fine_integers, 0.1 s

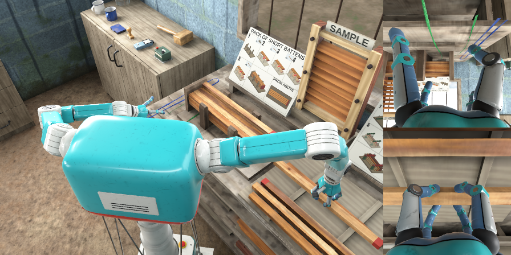R 130 -679 906, 0 1 -100, 100 3 0, 41, tips 0 -27 122, 27 0 122, 0 27 122, -27 0 122. L 496 95 933, 56 -53 -64, 16 82 -54, 100, tips 0 57 123, 90 0 114, 0 -57 123, -90 0 114. Base. Camera -686 -356 2093, 69 16 -71, 16 -98 -6
12950,-67851,90613,-21912,-22490,-107,4087,0,-2739,12196,2705,0,12209,0,2688,12215,-2677,0,12196,49564,9478,93332,-267,23941,-7850,10017,0,5697,12288,9001,0,11382,0,-5660,12323,-8956,0,11416,0,0,0

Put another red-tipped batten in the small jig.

14700,-65382,94700,-21896,-22495,-135,2610,0,-1790,11833,1169,0,11612,0,1094,11550,-1150,0,11614,49582,9470,93316,-267,23939,-7852,9982,0,5648,12272,9405,0,11019,0,-5634,12304,-9325,0,11134,-2,-24,0
